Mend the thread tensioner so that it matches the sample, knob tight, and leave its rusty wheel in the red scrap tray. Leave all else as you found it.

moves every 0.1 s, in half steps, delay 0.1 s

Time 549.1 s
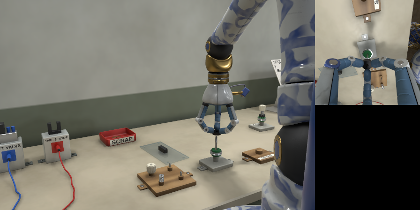C513 R544569447499600500476500403019t500481632i515508632m485508633e562465379

hold
hold
R497502500
R497506500
R498510499
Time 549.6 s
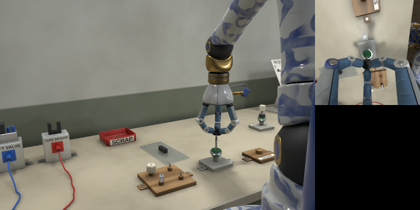C513 R544569447500600500476500403019t500481632i515508632m485508633e561465379

R500510500
R500510500
R500512500
R500510500
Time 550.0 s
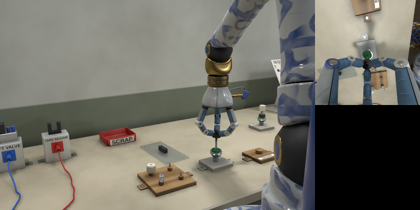C513 R544571447500600500476500403019t500481632i515508632m485508633e562465380

hold
hold
R500502500
R500510500
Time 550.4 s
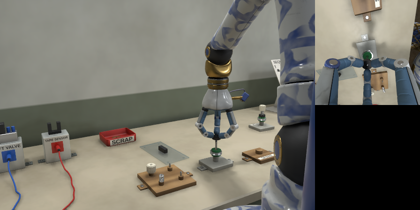C513 R544573447499600500476500403019t500481632i515508632m485508633e562465381

R500520500
R500526500
R500528500
R500526500
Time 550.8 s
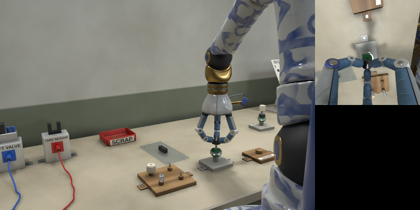C513 R544576447500600500476500403019t500481632i515508632m485508633e562466383

R500524500t500503498i496497497m504497498
R500514500t500501499i499499499m501499499
Rt500499500i501500500m499500500
Rt500498500i501501500m499501500
